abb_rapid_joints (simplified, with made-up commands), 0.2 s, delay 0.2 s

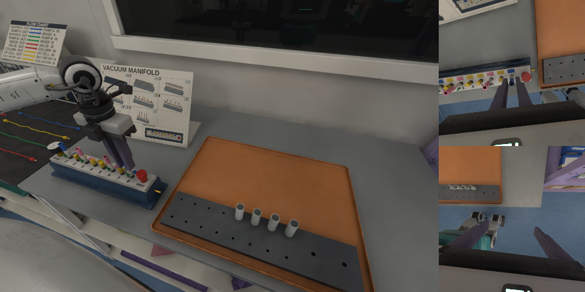R joints 4 133 27 109 -39 99 -148, 307 -316 405, 0 0 -100, 0 -100 0, 128. L joints 62 91 -60 115 -89 92 32, 348 444 135, 0 0 -100, 13 -99 0, 22. Torso joints 358. Base. Head 27 42. Camera 145 38 534, 66 34 -67, 45 -89 0
T_ROB_R: MoveAbsJ [4.4,133.0,26.7,108.7,-38.7,98.9,-147.8], v10, fine, tool0;
T_ROB_R: g_MoveTo 128.0;
T_ROB_L: MoveAbsJ [62.2,90.8,-60.2,115.3,-88.8,91.5,32.2], v10, fine, tool0;
T_ROB_L: g_MoveTo 21.8;
Set_torso [358.1];
Set_base [0.0,0.0,0.0];
Set_head [26.9,42.0];

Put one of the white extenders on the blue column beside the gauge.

T_ROB_R: MoveAbsJ [4.3,133.0,26.6,108.7,-38.7,98.9,-147.9], v10, fine, tool0;
T_ROB_L: MoveAbsJ [65.6,88.7,-55.9,115.5,-86.2,98.9,34.5], v200, fine, tool0;
Set_head [27.0,42.0];
